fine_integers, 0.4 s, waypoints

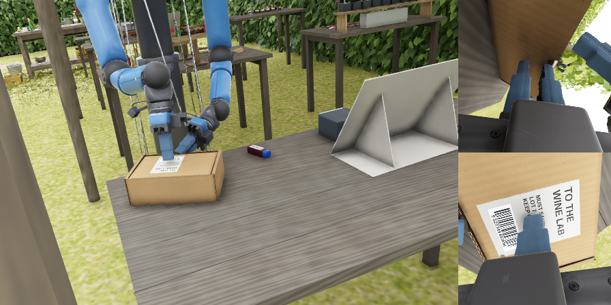R 551 -99 105, 22 -6 -97, 90 -38 23, 0. L 471 -51 69, 57 -75 -34, 35 -15 93, 14. Base. Camera 1612 -206 536, -89 24 -39, 30 95 -11
55098,-9866,10536,24642,16423,2331,0,47054,-5066,6898,17585,7839,3121,1424,0,0,0

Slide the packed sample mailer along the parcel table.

58887,-11506,9823,22674,15176,4142,0,47042,-5037,6890,17557,7791,3183,1424,4,6,0
